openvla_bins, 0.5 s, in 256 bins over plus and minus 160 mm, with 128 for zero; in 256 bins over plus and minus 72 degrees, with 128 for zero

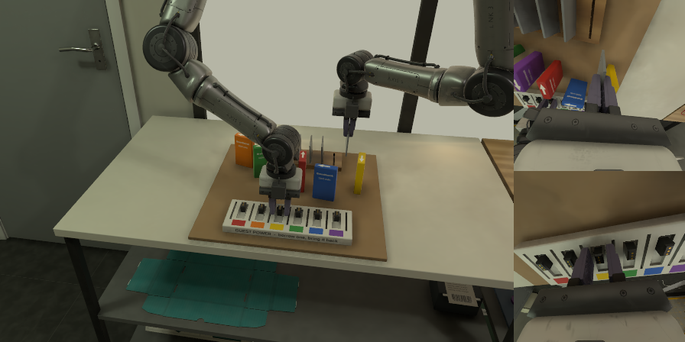R 57 88 1057, 1 84 54, 98 9 -15, 24. L 246 -111 1157, 1 84 55, 99 9 -15, 3. Base. Camera 692, -1 -84 -54

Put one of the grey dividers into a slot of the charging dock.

119 92 131 128 128 128 48 120 159 31 128 128 128 0 128 128 128
